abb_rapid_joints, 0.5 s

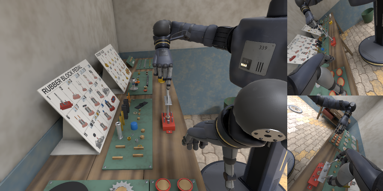R joints 106 53 -95 120 104 -55 -3, 439 -99 198, 0 0 -100, 35 94 0, 40, tips 15 9 125, 15 84 126, 6 45 65, -10 42 58, -22 41 53. L joints 52 48 -29 92 99 -102 -59, 496 265 141, 1 0 -100, 11 99 0, 96, tips 15 12 123, 21 -106 124, 4 -106 125, -13 -107 122, -28 -104 102. Torso joints 641. Base. Camera 708 494 447, -24 -87 -42, -95 30 -7
T_ROB_R: MoveAbsJ [105.6,53.4,-94.6,120.3,103.5,-55.3,-3.1], vmax, fine, tool0;
T_ROB_R: g_MoveTo 40.1;
T_ROB_R: Set_thumb [15.0,9.1,124.6];
T_ROB_R: Set_index [15.1,84.0,125.6];
T_ROB_R: Set_middle [6.4,44.5,65.3];
T_ROB_R: Set_ring [-10.1,42.4,58.1];
T_ROB_R: Set_little [-21.5,40.9,53.1];
T_ROB_L: MoveAbsJ [52.1,48.0,-29.5,92.4,99.1,-102.4,-59.2], vmax, fine, tool0;
T_ROB_L: g_MoveTo 96.0;
T_ROB_L: Set_thumb [15.0,12.0,123.1];
T_ROB_L: Set_index [21.1,-105.7,124.2];
T_ROB_L: Set_middle [4.0,-106.2,125.3];
T_ROB_L: Set_ring [-12.6,-106.9,121.5];
T_ROB_L: Set_little [-28.2,-104.4,102.2];
Set_torso [641.5];
Set_base [0.0,0.0,0.0];

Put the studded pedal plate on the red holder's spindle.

T_ROB_R: MoveAbsJ [100.1,53.5,-99.9,121.9,95.0,-48.5,-1.9], vmax, fine, tool0;
T_ROB_R: g_MoveTo 25.0;
T_ROB_R: Set_thumb [15.4,14.5,124.5];
T_ROB_R: Set_index [14.9,78.6,125.5];
T_ROB_R: Set_middle [6.4,44.5,65.2];
T_ROB_R: Set_ring [-10.3,41.8,58.3];
T_ROB_R: Set_little [-20.7,40.0,53.8];
